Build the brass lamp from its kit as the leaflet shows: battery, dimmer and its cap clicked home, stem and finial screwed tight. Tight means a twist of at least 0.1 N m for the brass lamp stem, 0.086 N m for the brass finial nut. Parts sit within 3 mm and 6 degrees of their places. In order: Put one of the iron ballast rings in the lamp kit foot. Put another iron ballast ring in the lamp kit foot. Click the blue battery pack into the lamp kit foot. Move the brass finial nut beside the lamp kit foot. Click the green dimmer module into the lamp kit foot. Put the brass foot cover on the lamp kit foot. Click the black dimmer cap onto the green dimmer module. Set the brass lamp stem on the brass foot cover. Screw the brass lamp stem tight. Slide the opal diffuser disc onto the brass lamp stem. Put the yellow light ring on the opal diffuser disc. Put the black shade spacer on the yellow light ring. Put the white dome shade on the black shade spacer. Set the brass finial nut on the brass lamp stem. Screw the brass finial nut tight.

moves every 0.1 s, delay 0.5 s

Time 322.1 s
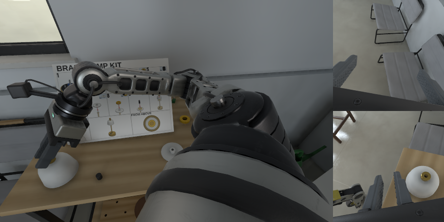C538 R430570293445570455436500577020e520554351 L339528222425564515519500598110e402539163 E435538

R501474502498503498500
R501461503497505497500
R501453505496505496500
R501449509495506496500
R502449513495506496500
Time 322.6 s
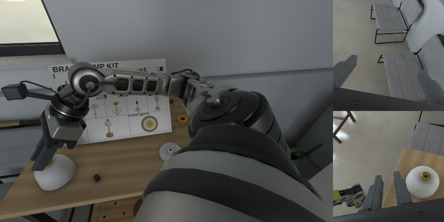C538 R430570292446571454436501577020e520554351 L339528221425564514519500598110e403539163 E435538

R504452519496506496500
R505456526496506496500
R506464533495506496500
R507472540495506497500
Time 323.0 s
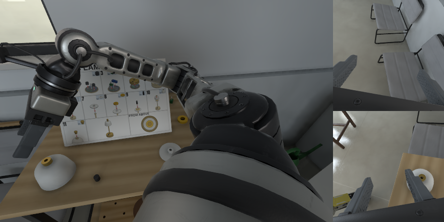C538 R430553294446571454441507581059e515549352 L339528221425564514519500598110e403539163 E435538

R508482546495506497500
R509490550495506497500
R509495552495506497500
R509497552495506497500
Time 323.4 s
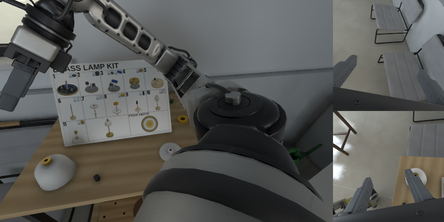C538 R432531305446571455451517585059e511540353 L339528221425564514519500598110e403539163 E435538

R509499552495506497500
R509500553496506497500
R509501553496506497500
R509503552495506497500
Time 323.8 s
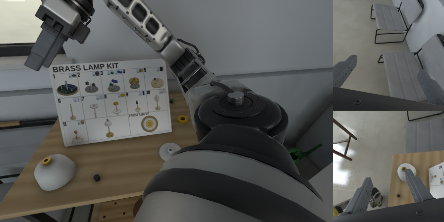C538 R436526326445570454459526588059e518538353 L339528221425564514519500598110e403539163 E435538

R509505552495506497500
R508507552495507497500
R508509551495507498500
R507512548495506498500
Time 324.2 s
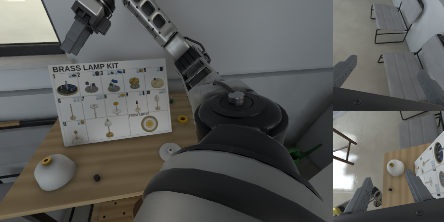C538 R440525349444568453468534588059e520536354 L339528221425564514519500598110e403539163 E435538

R506517539496505498500
R504521529497505498500
R502521519498504498500
R501518511498503499500
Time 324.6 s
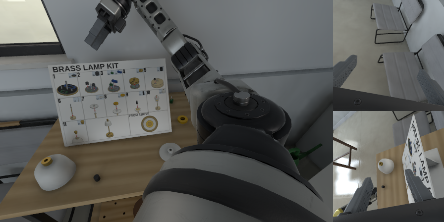C538 R444528371442566453477543588059e516533353 L339528221425564514519500598110e403539163 E435538

R500512505
hold
hold
hold
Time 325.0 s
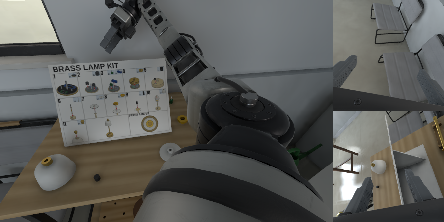C538 R446536384440565452484548586059e511530353 L339528221425564514519500598110e403539163 E435538

hold
Re505495501 Le500501500
hold
Re508492500
hold
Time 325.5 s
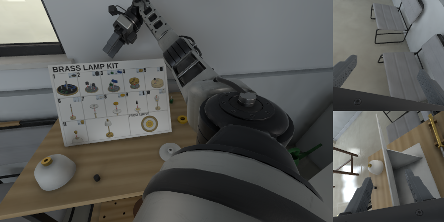C538 R446539385440565453485549586059e512531353 L339528221425564514519500598110e403539163 E435538

Re507491500
hold
Re507491499
hold
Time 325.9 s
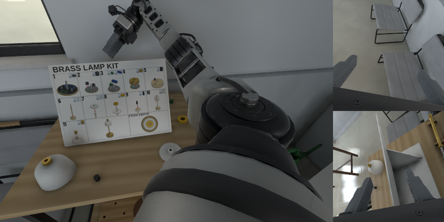C538 R446539385440565453485549586059e513530353 L339528221425564514519500598110e402539163 E435538

Re505491499
hold
Re503491499
hold
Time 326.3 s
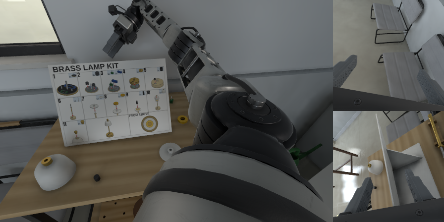C538 R446539385440565453485549586059e515527353 L339528221425564514519500598110e403539163 E435538

Re503490499
hold
hold
hold
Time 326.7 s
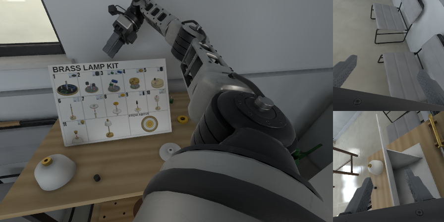C538 R446539385440564453485549586059e517524353 L339528221425564514519500598110e403539163 E435538

hold
R501507494500500500476
R502515488
R503520486
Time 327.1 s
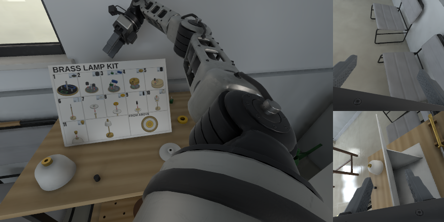C538 R446539385440565453486549586059e518520353 L339528221425564514519500598110e402539163 E435538

R502520488
R502517490
R502513493
R501507496
hold
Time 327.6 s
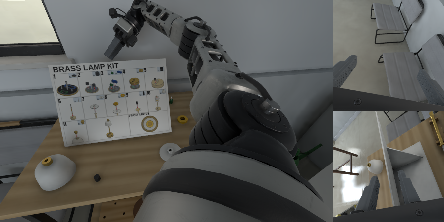C538 R447543382440565453486549586035e525524353 L339528221425564514519500598110e403539163 E435538

hold
R500500500500500500464
hold
hold
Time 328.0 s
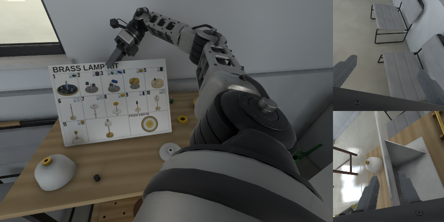C538 R448550378440565453486549586035e530526353 L339528221425564514519500598110e403539163 E435538

hold
hold
hold
R500498501
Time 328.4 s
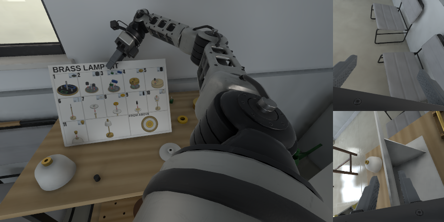C538 R448550378440564453486549586027e530526353 L339528221425564514519500598110e403539163 E435538

R500488501
R500477500
R499467498
R500463498e492485499
R500463497
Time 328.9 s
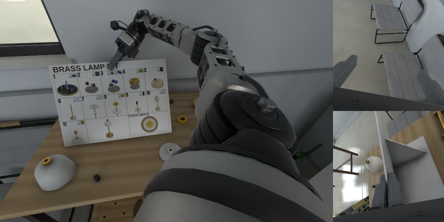C538 R448550378440564452485550585002e530527353 L339528221425564514519500598110e403539163 E435538

R501465496
R501471496
R500477496
R500486498
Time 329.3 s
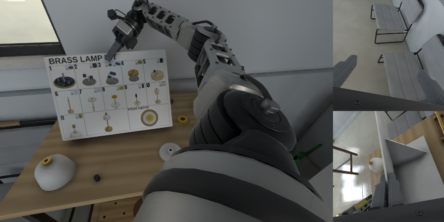C538 R448538378440565453486549586002e528522353 L339528221425564514519500598110e403539163 E435538

R500495499
hold
hold
hold
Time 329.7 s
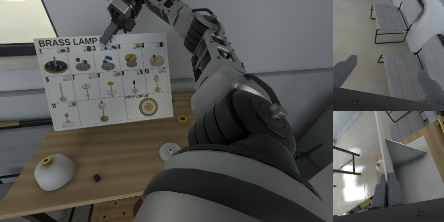C538 R448525376440565453486549586002e525517352 L339528221425564514519500598110e403539163 E435538

B500500497
B500500491
B500500483
B500500476
R501499500 L500500501 B500500470
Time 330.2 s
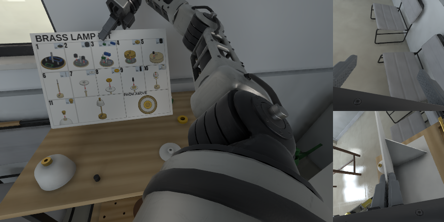C538 R448524376440565453486549586002e525517352 L339528221425564514519500598110e403539163 E435538

B500500464
R501499500 B500500457
B500500451
B500500446
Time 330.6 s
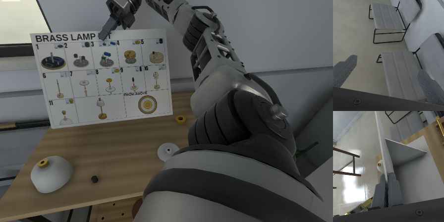C538 R448524376440565453486549586002e525517352 L339528221425564514519500598110e403539163 E435538

R501499500 B500500441
L500500501 B500500436
B500500431
R501499500 B500500427
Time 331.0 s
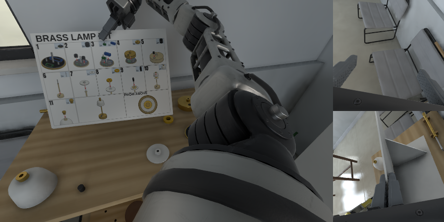C538 R448524376440565453486549586002e525517352 L338528221425565514519500598110e403539163 E435538

L501499500 B500500424
R501499500 B500500421
B500500418
L500500500 B500500416
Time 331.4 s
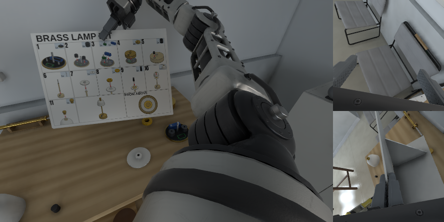C538 R448524376440565453486549586002e525517352 L338528221425565514519500598110e403539163 E435538

B500500414
B500500413
B500500413
B500500414
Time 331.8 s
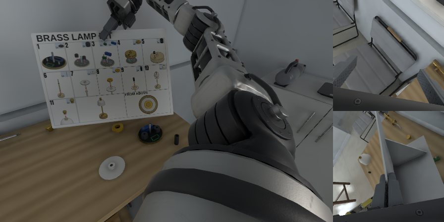C538 R448524376440565453486549586002e529517351 L339528222425565514519500598110e401539167 E435538

B500500415
B500500416
B500500417
B500500420
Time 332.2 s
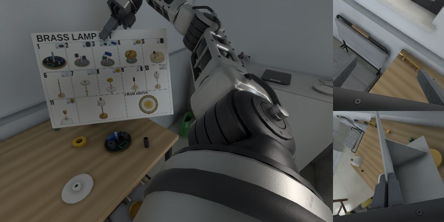C538 R448524376440565453486549586002e529517351 L338528222425565514519500598110e401539167 E435538

B500500423
B500500426
B500500430
B500500435
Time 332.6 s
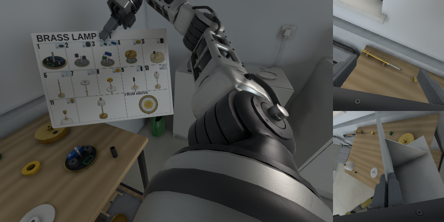C538 R448524376440565453486549586002e529517351 L338528222425565514519500598110e401539167 E435538

L500500499 B500500439
B500500444
B500500450
R499500499 L500500499 B500500456
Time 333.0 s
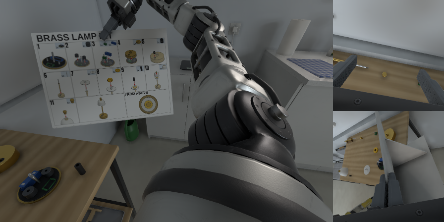C538 R448524376440565453486549586002e525517352 L338528222425565514519500598110e402539164 E435538

B500500462
B500500468
L500500499 B500500475
B500500482
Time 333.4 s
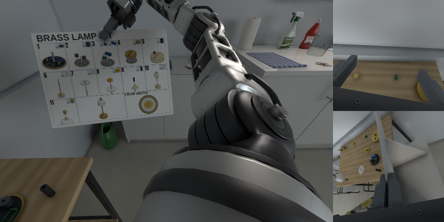C538 R448524376440565453486549586002e525517352 L338528222425565514519500598110e402539163 E435538

R499499499 L500500498 B500500489
hold
R499499499
hold
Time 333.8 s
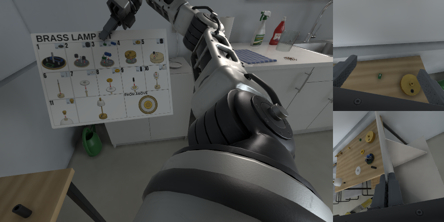C538 R448524376440565453486549586002e526517352 L338528221425564514519500598110e402539164 E435538

hold
hold
E501500
E513500
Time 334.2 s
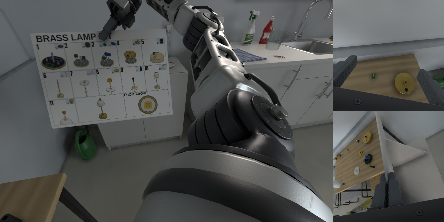C538 R448524376440565453486549586002e525517352 L338528221425564514519500598110e403539163 E435538

E535500
E565500
E596501
E623501
E644502
E659502
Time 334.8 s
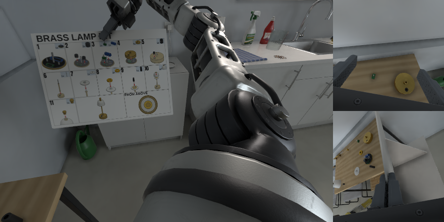C538 R449524376439565454486549586002e526517352 L338528223425564515520500598110e402539164 E436538

E666502
E665501
E656501
E639501
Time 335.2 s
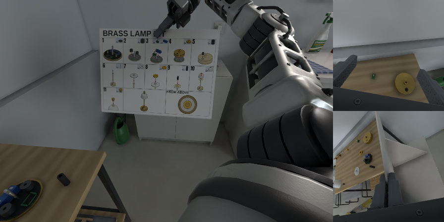C538 R515524385426565482523549584002e575517331 L351528290438564544558500581110e384539210 E460538

E615501
E586501
E553501
hold
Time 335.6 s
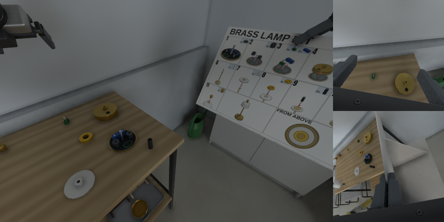C538 R612524339432565534572549550002e623517259 L426527372481564574597500525110e400539289 E500539

hold
hold
hold
hold
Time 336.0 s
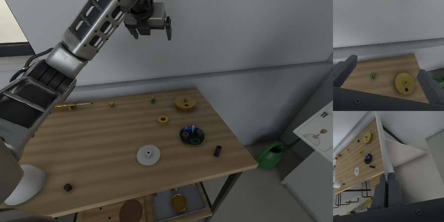C539 R651524275456565562587549511002e624517199 L501527391518564574597500477110e441538329 E528539

hold
L492507502499502500460
L484516504498505501460
L475526507498507501461
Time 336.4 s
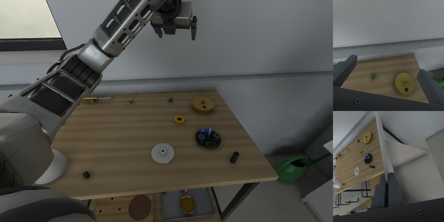C539 R654524266460565565587549505002e622517192 L511527390522564573596500471110e447538333 E531539

L470531508497509501500
L466534509496510501500
L465535509496511501500
L465537509497511502500
L466537509497511502500
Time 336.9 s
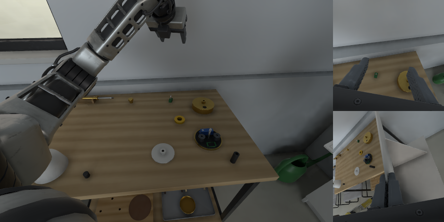C539 R654524266460565565587549506002e622517192 L507532392525566571594500467055e443540332 E531539

L467538508497511502500
L468538508497510502500
L468539508497510502500
L468539508496510503500
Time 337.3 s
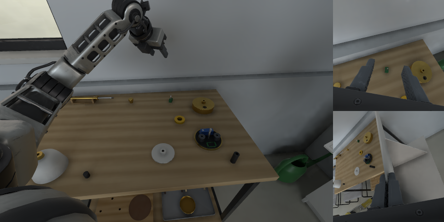C539 R654524266459565565587549506002e622517192 L491548396535570562587500451050e423547324 E531539

L468540508497511503500
L470540507497511503500
L471540507497510503500
L474538506498510503500
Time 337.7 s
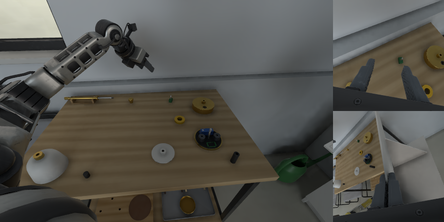C539 R654524266460565565587549505002e622517192 L479563399541574554580500440050e414549319 E531539

L478535505498509502500
L482530504498507502500
L488525502499505502500
L492520501500504502500
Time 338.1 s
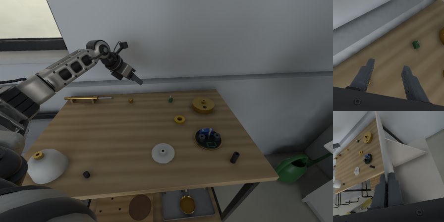C539 R654524266460565565587549505002e622517192 L464582403546578542568500427050e409551315 E531539

L496511501
L499504500
hold
hold
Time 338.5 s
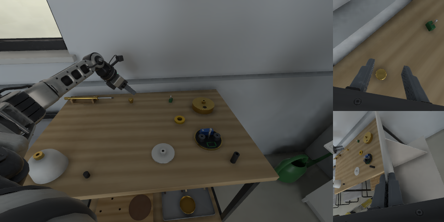C539 R654524266460565565587549505002e622517192 L457594404548580536560499420050e411554315 E531539

L499509501499501500500
L499517502
L500519502
L500514500
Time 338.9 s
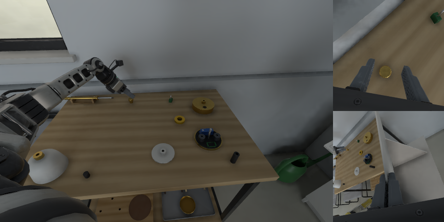C539 R654524266460565565587549505002e622517192 L456598404548581535558500419050e412555315 E531539

L500508500
hold
hold
L500499500500500501465
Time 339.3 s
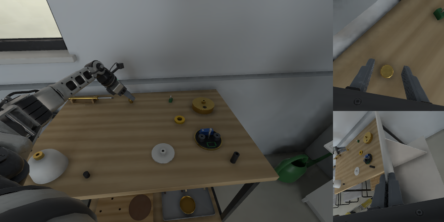C539 R654524266460565565587549505002e622517192 L455602405548581533557499418050e413556316 E531539

hold
hold
hold
hold
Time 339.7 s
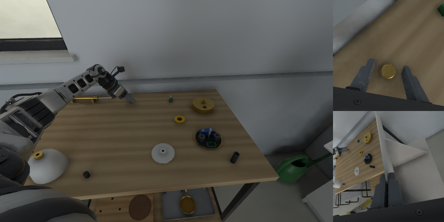C539 R654524266460565565587549505002e622517192 L455605405548581533557499418050e414558316 E531539

hold
L500498500
L502490499
L507481498500501499500
L521478495500503500500
L537480493500504500500
L548485490500505500500
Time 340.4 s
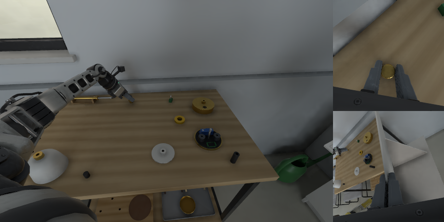C539 R654524266460565565587549505002e622517192 L455605405548581533557500418024e414558316 E531539

L551489489500506499500
L552492488500506499500
L553493488500506500500
L553493488500506500500
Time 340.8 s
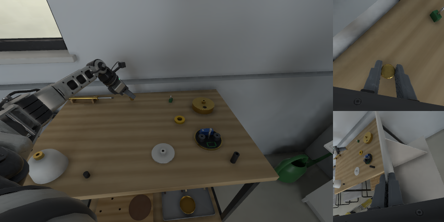C539 R654524266460565565587549505002e622517192 L459599404548581532556500417024e414556317 E531539

L553494487500506500500
L552496485500505500500
L551496483500505499500
L550497480500506499500
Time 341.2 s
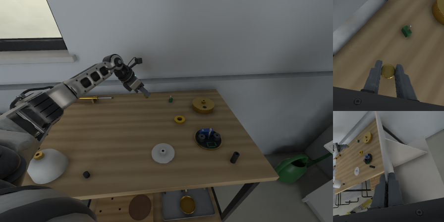C539 R654524266460565565587549505002e622517192 L480594400551581528549499413024e420557320 E531539

L549498478500506500500
L548499476501505500500
L547500473500505500500e526507502
L546501471500506500500e526507501
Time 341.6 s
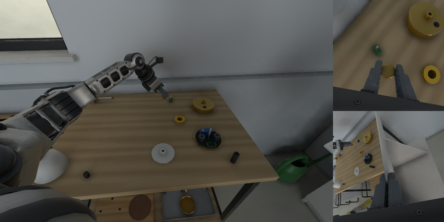C539 R654524266460565565587549505002e622517192 L506591393553581524541500409024e433559325 E531539

L544502469500506500500e526507500
L542502467500506499500
L541503465500506499500
L540505463500506500500
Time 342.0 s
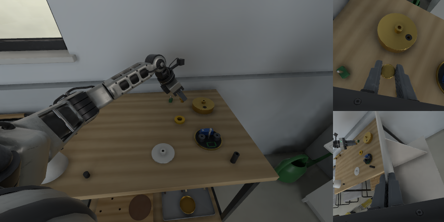C539 R654524266460565565587549505002e622517192 L524591385555581520534500406024e441560327 E531539

L539505463500505500500
L539506462500505500500
L538507462500506500500
L536508464500505500500
